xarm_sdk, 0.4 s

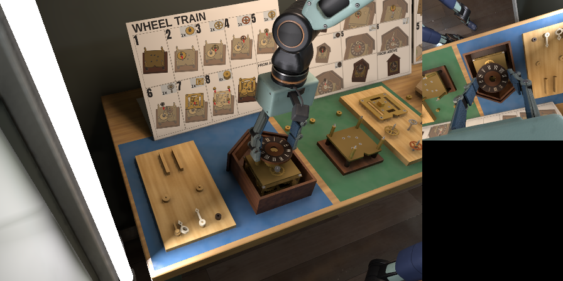R 485 -16 977, -1 -1 -100, 65 76 -1, 78. Camera 380 502 1511, 31 -63 -72, -89 -46 2
arm.set_servo_cartesian([484.6, -16.0, 976.6, -179.2, -0.3, 139.8])
arm.set_gripper_position(484)

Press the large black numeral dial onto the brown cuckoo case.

arm.set_servo_cartesian([484.4, -16.0, 966.0, -179.3, -0.3, 139.7])
arm.set_gripper_position(423)
